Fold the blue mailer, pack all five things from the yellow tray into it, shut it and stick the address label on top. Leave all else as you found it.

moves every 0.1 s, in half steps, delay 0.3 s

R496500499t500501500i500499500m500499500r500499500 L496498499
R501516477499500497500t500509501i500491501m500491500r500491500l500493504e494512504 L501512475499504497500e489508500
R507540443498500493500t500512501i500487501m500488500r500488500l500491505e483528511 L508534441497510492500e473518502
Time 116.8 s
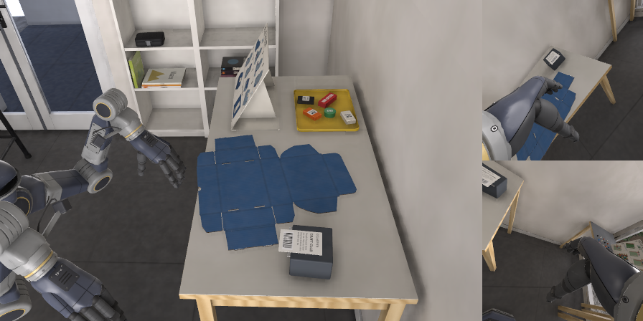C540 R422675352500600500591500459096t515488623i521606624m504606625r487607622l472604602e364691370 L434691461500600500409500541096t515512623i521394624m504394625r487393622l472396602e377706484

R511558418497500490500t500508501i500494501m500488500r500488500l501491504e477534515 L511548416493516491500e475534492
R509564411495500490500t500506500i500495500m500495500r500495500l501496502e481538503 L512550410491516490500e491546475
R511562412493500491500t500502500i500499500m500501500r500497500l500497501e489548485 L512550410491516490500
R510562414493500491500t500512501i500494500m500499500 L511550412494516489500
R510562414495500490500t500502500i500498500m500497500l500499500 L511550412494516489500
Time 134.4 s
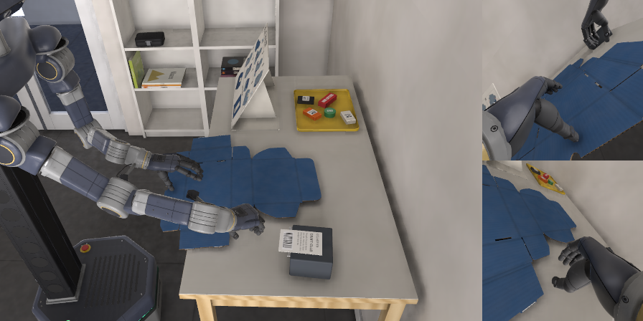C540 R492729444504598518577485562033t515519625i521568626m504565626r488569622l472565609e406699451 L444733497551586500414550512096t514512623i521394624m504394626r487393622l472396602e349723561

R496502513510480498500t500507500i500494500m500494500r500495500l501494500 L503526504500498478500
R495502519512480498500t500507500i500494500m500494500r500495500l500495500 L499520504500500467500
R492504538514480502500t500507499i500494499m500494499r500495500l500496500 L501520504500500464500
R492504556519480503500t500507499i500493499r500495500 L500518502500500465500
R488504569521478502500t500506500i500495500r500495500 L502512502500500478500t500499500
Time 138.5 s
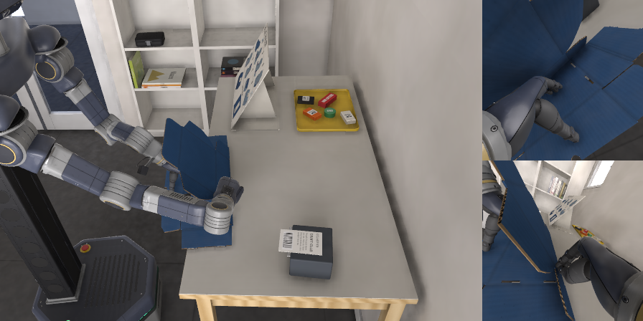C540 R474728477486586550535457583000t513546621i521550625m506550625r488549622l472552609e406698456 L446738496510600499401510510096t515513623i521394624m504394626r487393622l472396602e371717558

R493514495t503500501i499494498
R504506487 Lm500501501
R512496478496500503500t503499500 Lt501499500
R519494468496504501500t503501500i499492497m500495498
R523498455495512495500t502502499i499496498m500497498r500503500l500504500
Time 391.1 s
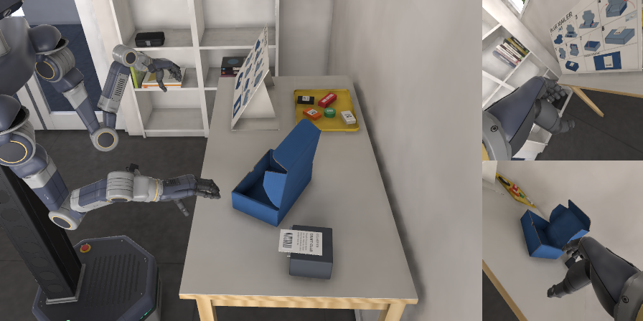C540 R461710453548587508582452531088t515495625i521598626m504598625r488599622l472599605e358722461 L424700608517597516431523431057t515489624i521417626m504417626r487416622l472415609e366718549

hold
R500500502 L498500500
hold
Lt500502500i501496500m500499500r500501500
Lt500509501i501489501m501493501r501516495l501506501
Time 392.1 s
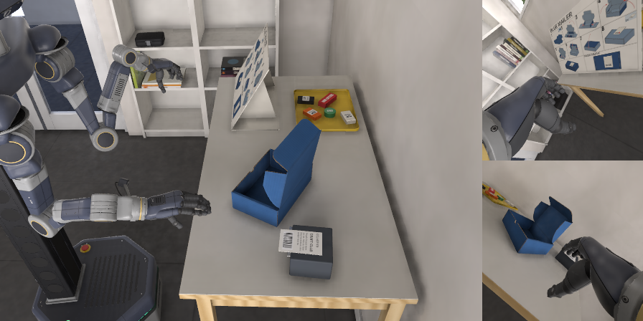C540 R457710443557581512579442518088t515495625i521598626m504598625r488599622l472599605e348723457 L424700608517597516431523431077t515499625i522405627m505409627r490437614l474426609e366718549

Lr501500498l501500496
Lr500499496l501499497
Le513494479
Lr500500498e523486459
Le525480449
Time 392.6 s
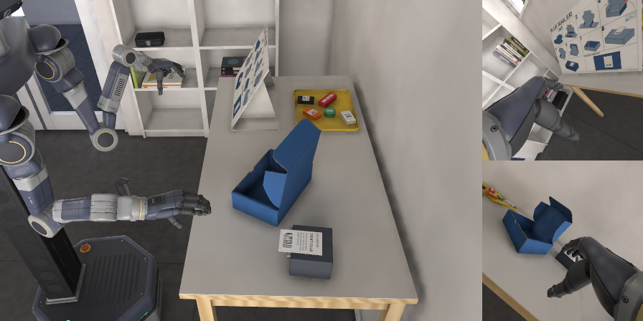C540 R457710443557581512579442518088t515495625i521598626m504598625r488599622l472599605e348723457 L424700608517597517431523431096t515512623i524396625m507393626r490460570l478462563e366718549

L500498500e527474446
Le531470444
L498498500502500500500e532464441
Le532458440
Le534448439
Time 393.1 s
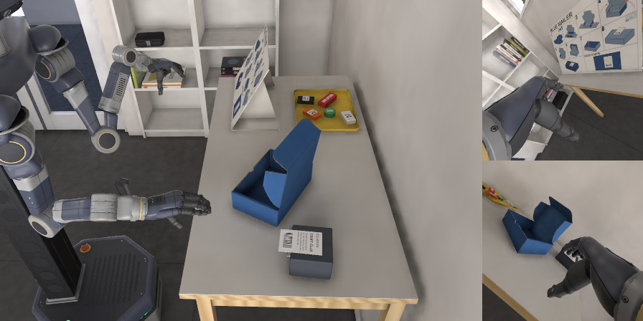C540 R457710443557581512580442518088t515495625i521598626m504598625r488599622l472599605e348723457 L424700608517597516431523431096t515512623i524396625m507393626r490460566l479461560e371714539

Le534440441
Le535434445
L498500500e535428447
L498500500500500500500e534422451
Le531418458
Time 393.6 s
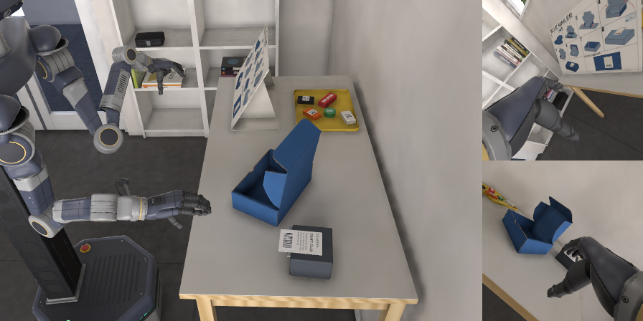C540 R457710443557581512579442518088t515495625i521598626m504598625r488599622l472599605e348723457 L424700608517597517431524431096t515512623i524396625m507393626r490460566l479461560e381701523

Le528414465
Le527410471
Le524406477
Le522406484
Le519402491
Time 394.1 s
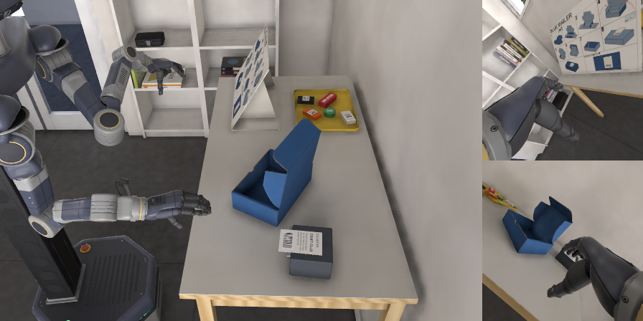C540 R457710443557581512580442518088t515495625i521598626m504598625r488599622l472599605e348723457 L424700608517597517431524431096t515512623i524396625m507393626r490460566l479461560e390680511

Le514414498
hold
hold
L498500500
hold
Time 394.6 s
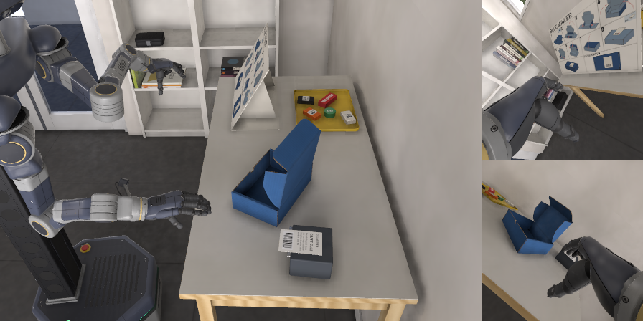C540 R457710443557581512579442518088t515495625i521598626m504598625r488599622l472599605e348723457 L424700608517597517431524431096t515512623i524396625m507393626r490460566l479461560e396654507

hold
R498496500 L498498500e500492502
R498490500 L498490500e500486502
R498480502 L498480500e500478502
R498470502e507476503 L498470500e502468502
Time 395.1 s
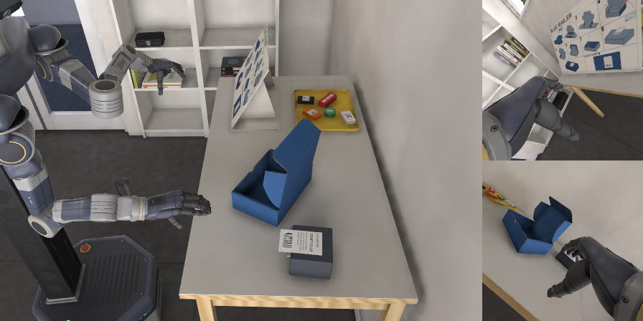C540 R457710443557581512580442518088t515495625i521598626m504598625r488599622l472599605e347723457 L424700608517597517431524431096t515512623i524396625m507393626r490460566l479461560e396653507

R498458500e509468505 L498460500e502458502
R498448500e511462506 L496450501e502454500
R498446500e511458504 L498448500e500452500
R496452501e507458503 L498452500e500454500
R498456500e504460501 L498456500e500458502
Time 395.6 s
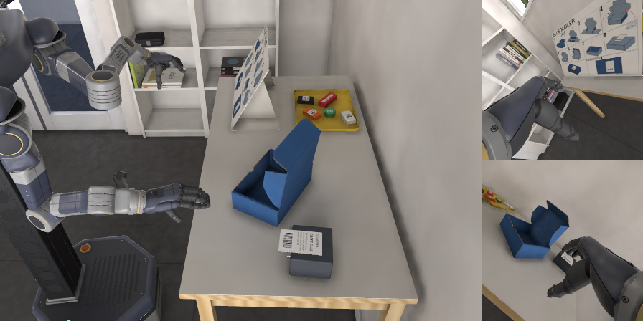C540 R457702443557581512579442518088t515495625i521598626m504598625r488599622l472599605e348717457 L424692607517597517431524431096t515512623i524396625m507393626r490460566l479461560e396646507

R498460500e500460500 L498460500e500462502
R498460498e500460500 L498460502e500460502
R498458502e502460502 L498458502e502458502
R498460500e500460502 L498460500e500462500
R498460500e500460500 L498462500e500462500
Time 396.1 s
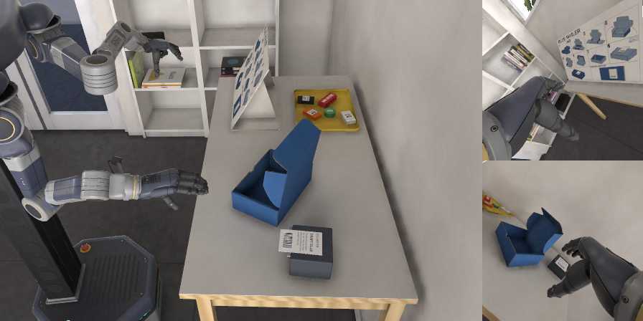C540 R457690443557581512580442518088t515495625i521598626m504598625r488599622l472599605e349706458 L424679607517597517431524431096t515512623i524396625m507393626r490460566l479461560e396634507

R498458500e502460500 L496460501e500460500
R498458500e502460502 L496458501e500458502
R496460503e500460502 L498460500e500460500
R496462503e498460500 L498462500e500462500
R498458500e502460500 L498460500e500462500
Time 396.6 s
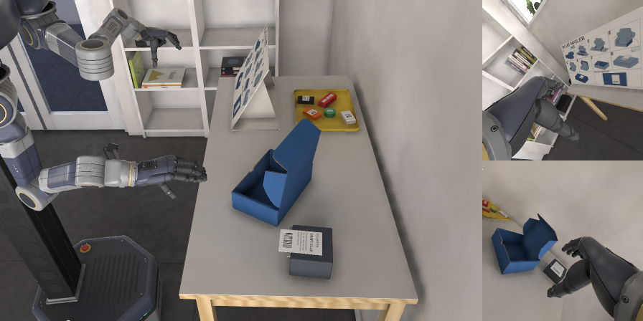C540 R457679443557581512580442518088t515495625i521598626m504598625r488599622l472599605e349695458 L424668608517597517431524431096t515512623i524396625m507393626r490460566l479461560e396622507

R498458500e504460499 L498460500e500460502
R498460500e502460502 L498462500e500462502
R498464500e496460499 L498464502e500464502
R498472500e489460496 L496472503e500470502
R498484500e491474497 L496484501
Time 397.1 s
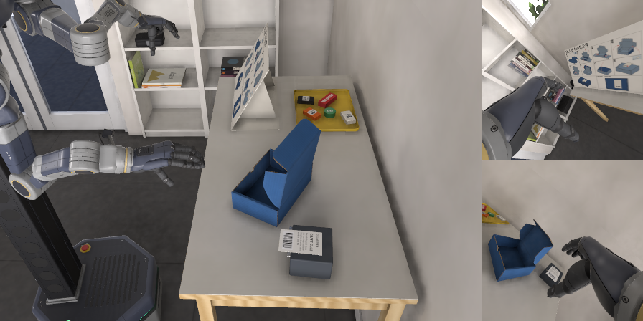C540 R457668443557582512580442518088t515495625i521598626m504598625r488599622l472599605e349684458 L424658607517597517431524431096t515512623i524396625m507393626r490460566l479461560e396611507

R496494503
hold
hold
hold
hold
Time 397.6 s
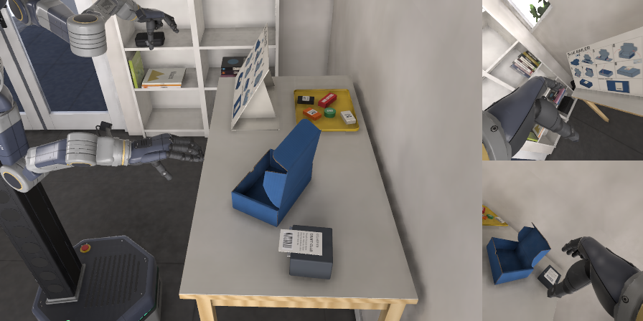C540 R457663443557582512580442518088t515495625i521598626m504598625r488599622l472599605e347676457 L424653608517597517431524431096t515512623i524396625m507393626r490460566l479461560e396605507

B500501499
B503504493
B507510483
B512516473
B516522464
B521527455
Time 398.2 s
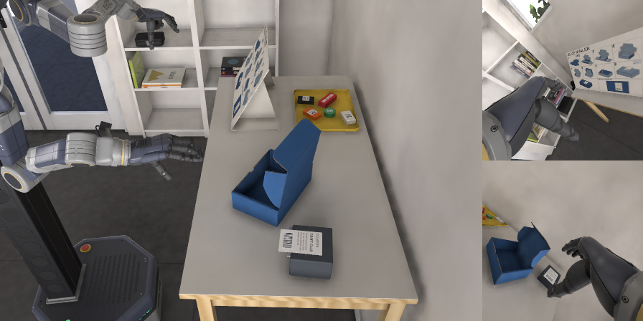C540 R456663442557581512580442517088t515495625i521598626m504598625r488599622l472599605e347676457 L425652607517597517431524432096t515512623i524396625m507393626r490460566l479461560e396605507

B525532446
B528536439
B530539434
B533541429
B535543424
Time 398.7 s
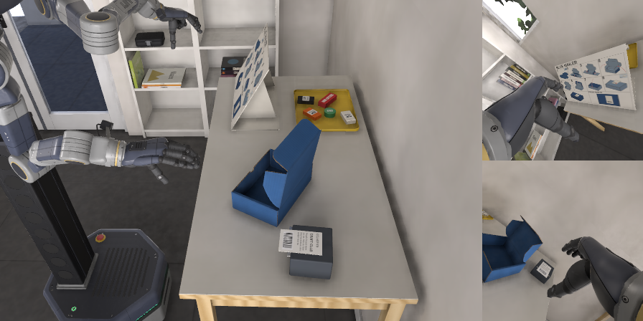C540 R455663437558581503581442505088t515495625i521598626m504598625r488599622l472599605e349676468 L448653605519597514421524443096t515512623i524396625m507393626r490460566l479461560e405605510

B536545422
B537546421
B537546420
B537545421
B535544424
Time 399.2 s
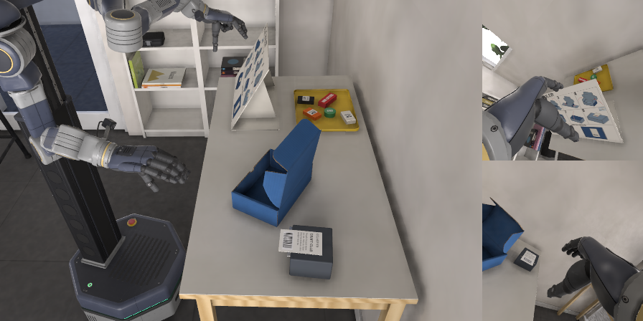C540 R449663427557581487580442483088t515495625i521598626m504598625r488599622l472599605e356676486 L489653591522597508409524467096t515512623i524396625m507393626r490460566l479461560e421605511

B533541428
B531539433
B528536440
B524532446
B521526454
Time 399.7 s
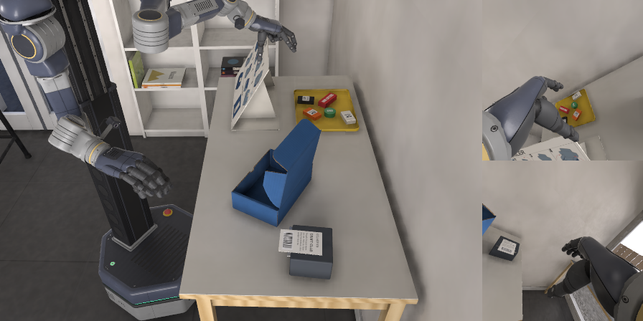C540 R441663420550582471571442460088t515495625i521598626m504598625r488599622l472599605e369676503 L527653564524597501403524495096t515512623i524396625m507393626r490460566l479461560e438605508

B517522463
B512517472
B507511482
B504505492
hold
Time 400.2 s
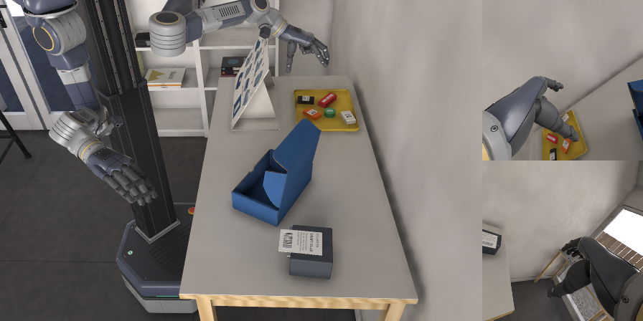C540 R435663416544581462562442447088t515495625i521598626m504598625r488599622l472599605e380676511 L547653541523597497404524514096t515512623i524396625m507393626r490460566l479461560e449605503

hold
hold
hold
hold
hold
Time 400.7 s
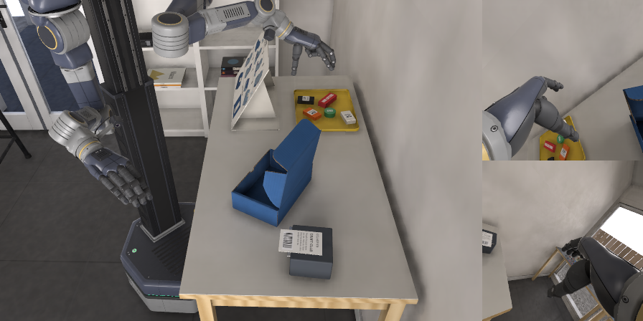C540 R433663415542581460560442445088t515495625i521598626m504598625r488599622l472599605e382676512 L549652537524597496404524517096t515512623i524396625m507393626r490460566l479461560e450605502

hold
hold
E501500
E512501
E535503
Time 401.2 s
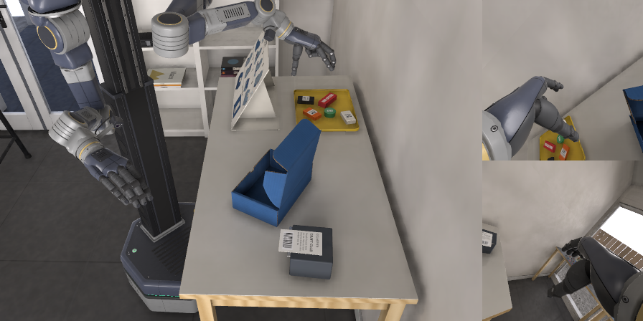C540 R433663415542581460560442445088t515495625i521598626m504598625r488599622l472599605e382676512 L549653536524597496404524517096t515512623i524396625m507393626r490460566l479461560e451605502

E566506
E598508
E625510
E643511
E650512
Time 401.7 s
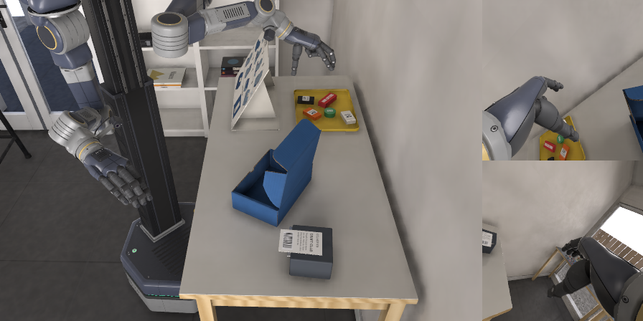C540 R433663415542581460560442445088t515495625i521598626m504598625r488599622l472599605e382676512 L549653536524597496404524517096t515512623i524396625m507393626r490460566l479461560e450605502

E647512
E633511
E610509
E579506
hold
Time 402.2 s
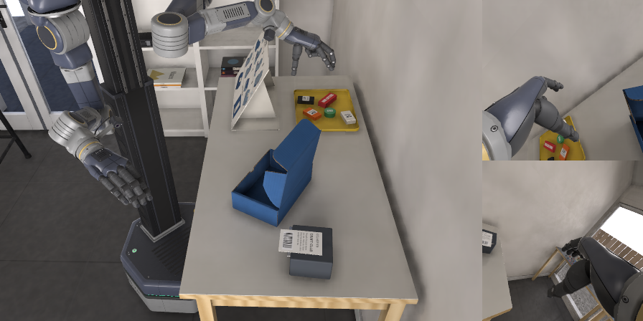C540 R433663415542581460560442445088t515495625i521598626m504598625r488599622l472599605e382676512 L549653536524597496404524517096t515512623i524396625m507393626r490460566l479461560e450605502

hold
hold
hold
hold
hold
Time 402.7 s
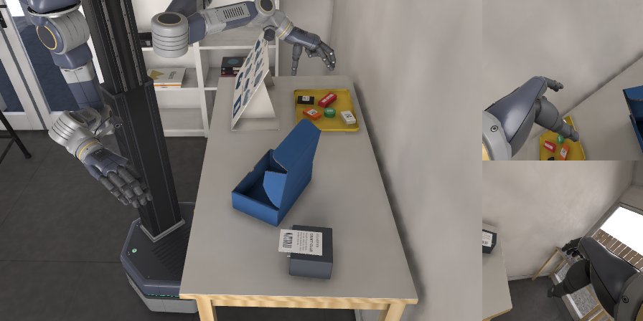C540 R433663415542581460560442445088t515495625i521598626m504598625r488599622l472599605e382676512 L549653536524597496404524517096t515512623i524396625m507393626r490460566l479461560e451605502

hold
L517522531500486502500t500495501i500506500m500506499
L537546559499470504500t500489501i500512500m500512499
L545556570497464504500t500488501i500512500m500512500e567522499
L545556570497464504500t500488500i500511500m500513500e567518501
L543554570499464504500t500494500i500506500m500506500e566518505
L541554569500466502500t500495500i500504500m500505500e568514507
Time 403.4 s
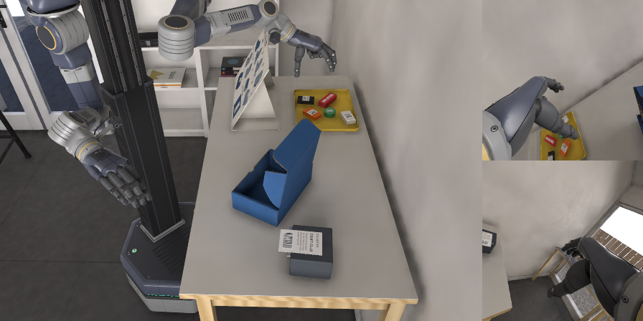C540 R433663415542581460560442445088t515495625i521598626m504598625r488599622l472599605e382676512 L553657542522597499403522506089t515506624i524403626m507400625r490460566l479461560e456608501

L540554569500466502500t500496500
L542552567499464504500t501487500i500506500m500506500r500500498l500500498
L542552567499464504500t500497500i500502500m500502500r500500499l500500499
L544554568500466502500t500502500i500499500l500501500
L543554570500466502500r500500501l500500501e593480537
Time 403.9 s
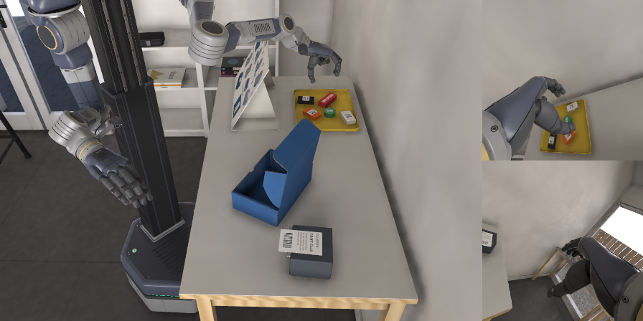C540 R433663415542581460560442445088t515495625i521598626m504598625r488599622l472599605e382676512 L565673561519598504405519474066t515494624i524414625m506412625r490460566l479461560e476612503

L541554569499466504500
L536556565499468504500
L533560562500474502500
L525566557500482500500
L514576553500488500500
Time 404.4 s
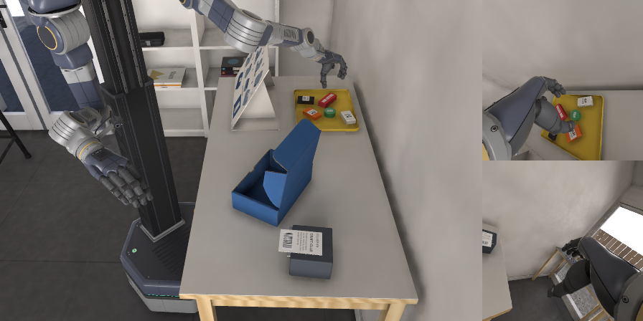C540 R433663415542581460560442445088t515495625i521598626m504598625r488599622l472599605e382676512 L576689580512599508419515444062t515492625i524415625m506414625r490460566l479461559e501607512

L504584549
L499582544
L498550526
hold
L498498500
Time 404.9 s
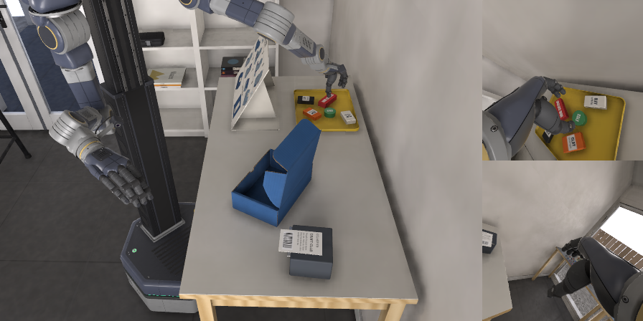C540 R434663415542581460560442445088t515495625i521598626m504598625r488599622l472599605e382676512 L583709595510599509428513432063t515492625i524415625m506414625r490460566l478461560e518614528

L496498499
L496502499
L496524501
L495548503
L495556507
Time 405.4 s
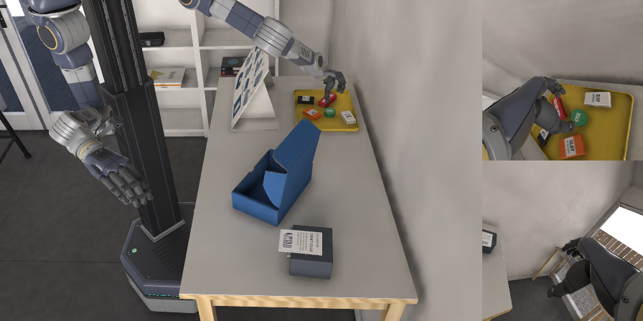C540 R434663415542581460560442445088t515495625i521598626m504598625r488599622l472599605e382676512 L583715599510599509428513432063t515492625i524415625m506414625r490460566l478461560e517622530

L497554504
L498546502
L496536501
L496532501
L498530500
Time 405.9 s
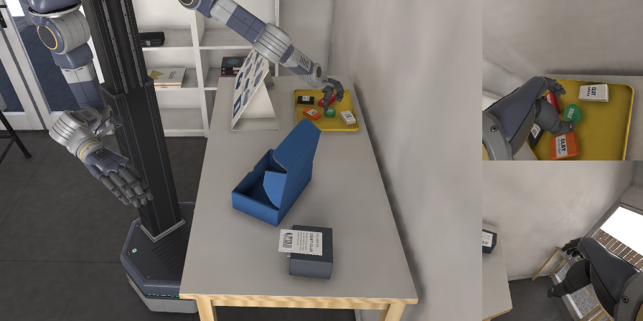C540 R434663415542581460560442445088t515495625i521598626m504598625r488599622l472599605e382676512 L582727599510599509428513432063t515492625i524415625m506414625r490460566l478461560e517629535

L498518502
L496506499500500500500
hold
L498506502
Lt500495500i500504500m500504500
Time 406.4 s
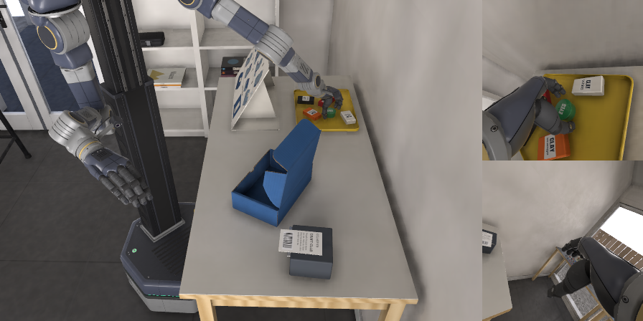C540 R433663415542581460560442445088t515495625i521598626m504598625r488599622l472599605e382676512 L582735599510599509428513432063t515493624i524415625m506414625r490460566l478461560e519632540

Li500505500m500505500
Li500505500m500505500
Lt500495500i500505500m500505500
Lt500495500i500505500m500505500
Li500505500m500505500
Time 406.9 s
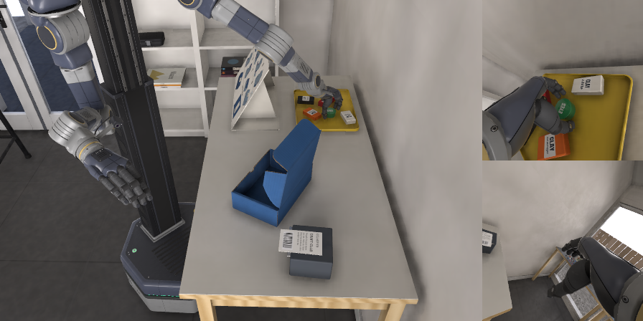C540 R433663415542581460560442445088t515495625i521598626m504598625r488599622l472599605e382676512 L582735599510599509428513432059t515491624i524418625m506417625r490460566l478461560e519632540

Lt501499500i500505500m500505500
Li500505500m500505500
Li500505500m500505500
Li500505500m500505500
Li500505500m500505500
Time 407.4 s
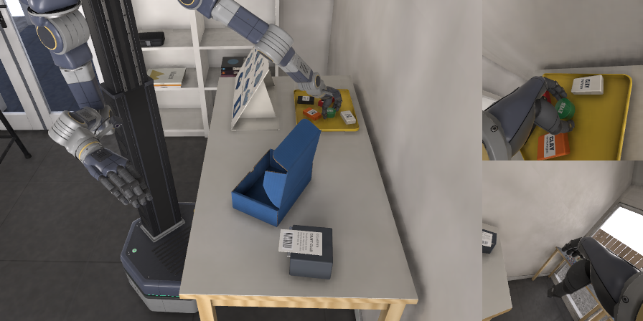C540 R433663415542581460560442445088t515495625i521598626m504598625r488599622l472599605e382676512 L582735599510599509428513432050t514490624i524425625m506425625r490460566l478461560e519632540

Li500505500m500505500
Li500505500m500499500
Li500505500m500499500
Lt500494500i500501499m500502499
Lt501487500i499504499m500506499r500500498l500500499
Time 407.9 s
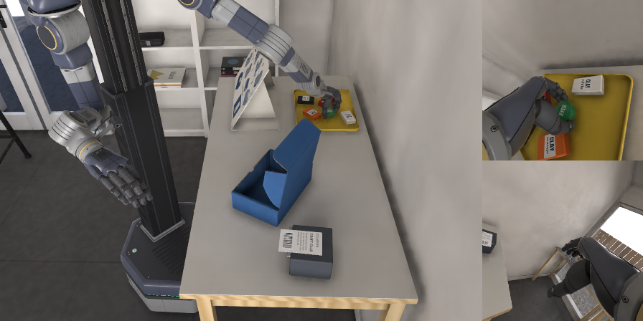C540 R433663415542581460560442445088t515495625i521598626m504598625r488599622l472599605e382676512 L582735599510599509428513432043t515491624i524434626m506432626r490460566l478461560e519632540

Lt501481499i499507498m500509498r500500497l501500497
Lt502479498i499508498m499509497r500500497
Lt501478497i499509497m499510496r500500497l501499497
Lr500500497
Lm500510497r500500497l500500498
Lr500500497l500500498
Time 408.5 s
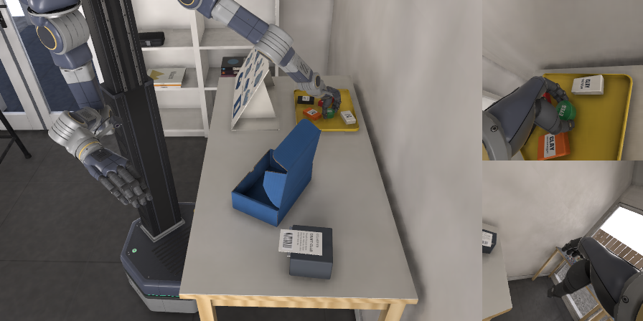C540 R433663415542581460560442445088t515495625i521598626m504598625r488599622l472599605e382676512 L582735599510599509428513432040t515489624i524436625m506433625r490460563l479461557e519632540

hold
L500500502r500499497l500499498
L500476502
L500446502502502498500
L500416498502506498500t501485499i499506499m500508498r499499499l500499498
L501398494500508500500
L500398488500512500500t501484498m500509497r500499499e471478455
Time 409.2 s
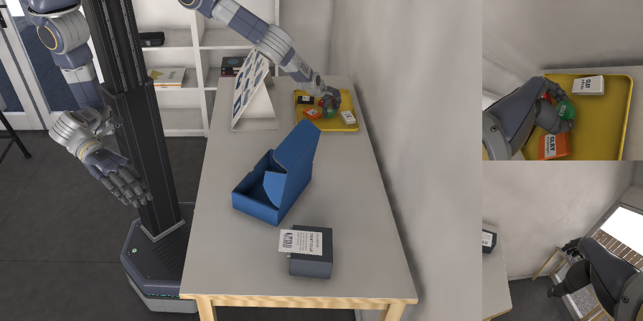C540 R434663415542581460560442445088t515495625i521598626m504598625r488599622l472599605e382676512 L582733599510599509428513432039t515489624i524436625m506433626r490459558l479459553e519632539

L493414483500514500500t501482498i498508498r500498499e464490458
L479440464500520500500t501480498i498509497m500510496e444516459
L466464446500528500500t501479498m499511496e423536459
L456482432500534500500t501479497e410548465
L449490425500536500500e405548473
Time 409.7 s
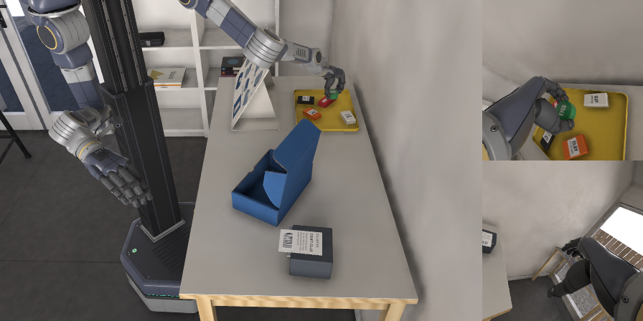C540 R433663415542581460560442445088t515495625i521598626m504598625r488599622l472599605e382676512 L583709596511599509422514439040t515489624i524436626m506433626r490458556l478458551e510629525

L450492423498536500500
L449496425498536500500
L447498427500536500500
L442500430500538502500e413528500
L437504435500538502500e414524506
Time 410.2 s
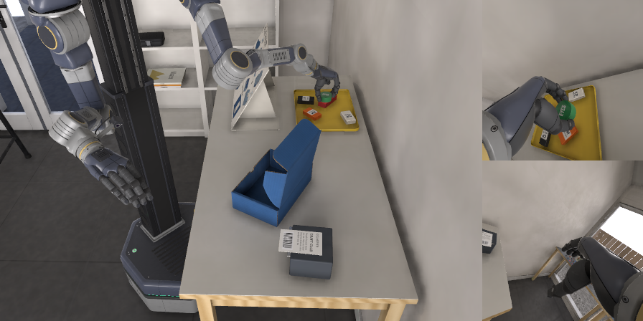C540 R433663415542581460560442445088t515495625i521598626m504598625r488599622l472599605e382676512 L572703577513599505407514465039t515489624i524436625m506433626r490457556l478458551e485640517

L433508439498536502500
L430510442498536502500
L428510446500536500500
L425512447500536500500
L425512447500536502500e425500524
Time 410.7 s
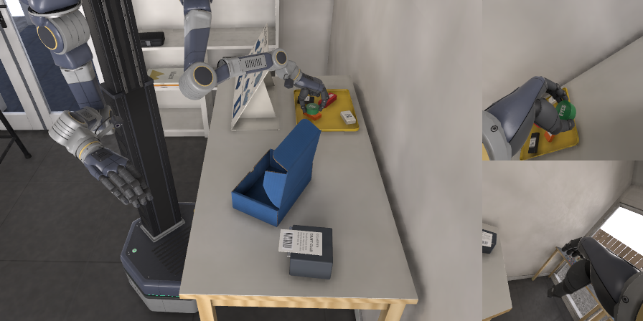C540 R433663415542581460560442445088t515495625i521598626m504598625r488599622l472599605e382676512 L556703558514599500401514499039t515489624i524436625m506433626r490457556l478458551e459648518

L428512446500536502500e432492521
L428512442500534502500
L434512435500526502500t500482498i499507498m500509496
L441512426500520502500t500485499i499506499m501508497
L447510416500514502500i499506498
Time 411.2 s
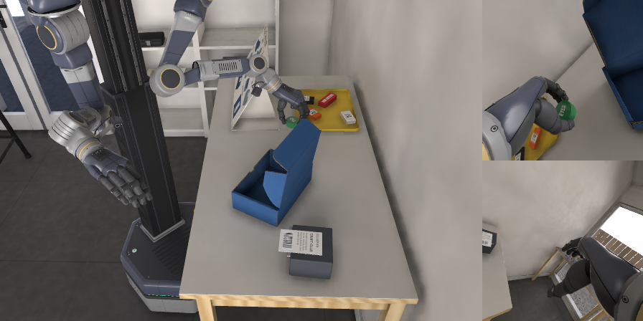C540 R433663415542581460560442445088t515495625i521598626m504598625r488599622l472599605e382676512 L536706542514599496407515533039t515489624i524436625m506433626r490457556l478458551e436650525

L451508411498508502500
L454508408498506500500t500484498
L454508408500504500500e473440481
L454510408500504500500e481440477
L462514411500506500500
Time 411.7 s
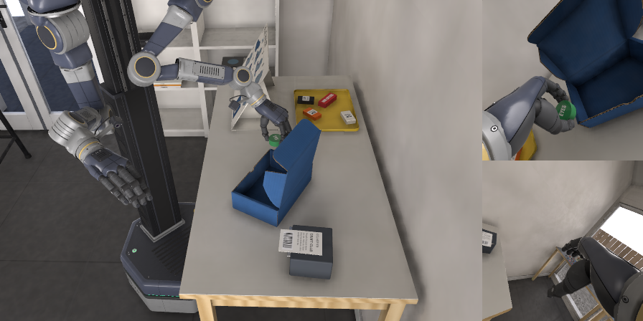C540 R433663415542581460560442445088t515495625i521598626m504598625r488599622l472599605e382676512 L520709520512599493414514549040t515490625i524436625m507433626r490457556l478458551e421640526

L486528425
L512546441
L536564455t501483498
L550572466t501481498i499507498m499509497
L540566478t501480497i499508498m499510496
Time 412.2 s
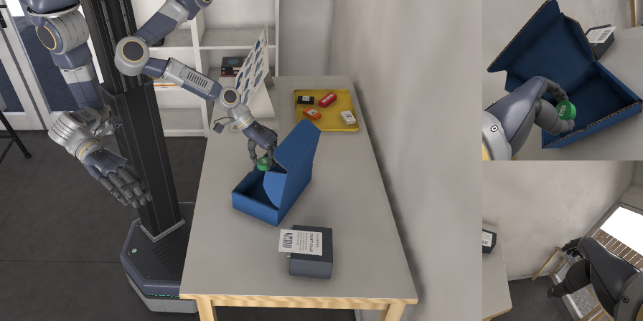C540 R433663415542581460560442445088t515495625i521598626m504598625r488599622l472599605e382676512 L511714495512599493416514552040t515489624i524436625m507433626r490457556l478458551e418628521

L522552491t501479497m499511496
L508542499
L500536502i498509498
L498522502t500485499i499506499m500509497
Lt501484499m500508498
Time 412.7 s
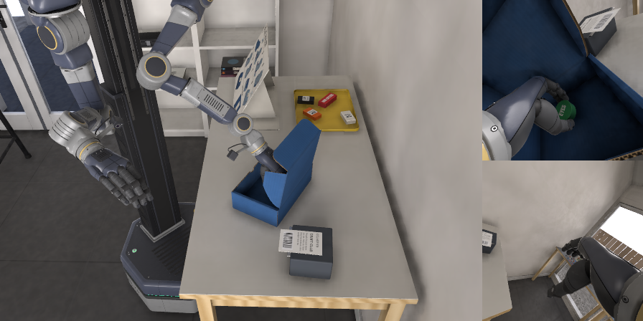C540 R434663415542582460560442445088t515495625i521598626m504598625r488599622l472599605e382676512 L520731486511599493416513552039t515489624i524436625m506433626r490457556l478458551e431640519

Lt501483498i499508497m500509497
Lt501481498i498509497m500510496
Lt501485499i499507498m500508497
Lt500495500i500502500m500502500
Lt500501500i500499500m500499500
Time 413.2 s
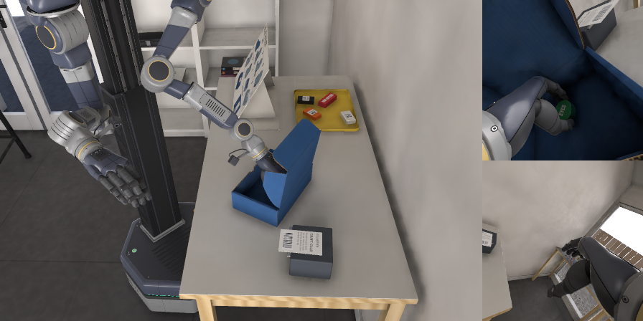C540 R433663415543581460560442445088t515495625i521598626m504598625r488599622l472599605e382676512 L520735486511599493416513552040t515489624i524436626m506432626r490457556l478458551e433643521

Lt500502500i500498500m500498500
Lt500504500i500497500m500497500
Lt500505500i500496500m500496500
Lt501505500i499488499m500491499r500502504l500502504
Lt501504500m500494499r500501503l500501503
Lt501504501i500494500r500502506l501502505
